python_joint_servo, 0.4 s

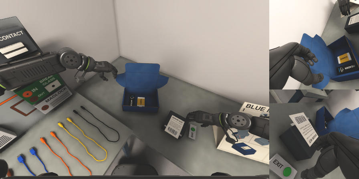R joints 35 94 -75 120 105 -20 -65, 356 -335 108, 19 -7 -98, 42 91 1, 62, tips 12 2 105, 18 77 105, 3 77 105, -10 77 102, -23 78 91. L joints 90 57 -92 109 101 -41 -27, 520 124 293, 20 -13 -97, -32 93 -19, 29, tips 12 -18 104, 18 -60 105, 3 -60 105, -11 -61 102, -23 -63 92. Torso joints 801. Base. Head 0 50. Camera 130 -1 667, 64 0 -77, 0 -100 0
right.servo_j([0.613, 1.634, -1.302, 2.090, 1.833, -0.353, -1.139])
right.gripper.move(0.062)
right.move_thumb(0.012, 0.002, 0.105)
right.move_index(0.018, 0.077, 0.105)
right.move_middle(0.003, 0.077, 0.105)
right.move_ring(-0.010, 0.077, 0.102)
right.move_little(-0.023, 0.078, 0.091)
left.servo_j([1.565, 0.996, -1.601, 1.900, 1.761, -0.712, -0.472])
left.gripper.move(0.029)
left.move_thumb(0.012, -0.018, 0.104)
left.move_index(0.018, -0.060, 0.105)
left.move_middle(0.003, -0.060, 0.105)
left.move_ring(-0.011, -0.061, 0.102)
left.move_little(-0.023, -0.063, 0.092)
torso.move(0.801)
base.move(0.000, 0.000, 0.000)
head.move(0.000, 0.872)

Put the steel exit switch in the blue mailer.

right.servo_j([0.605, 1.697, -1.384, 2.058, 2.099, -0.282, -1.434])
right.gripper.move(0.063)
right.move_thumb(0.012, 0.001, 0.105)
right.move_index(0.018, 0.076, 0.105)
right.move_middle(0.003, 0.076, 0.105)
left.servo_j([1.565, 0.995, -1.601, 1.898, 1.761, -0.713, -0.472])
left.move_thumb(0.013, -0.018, 0.104)
left.move_index(0.018, -0.061, 0.105)
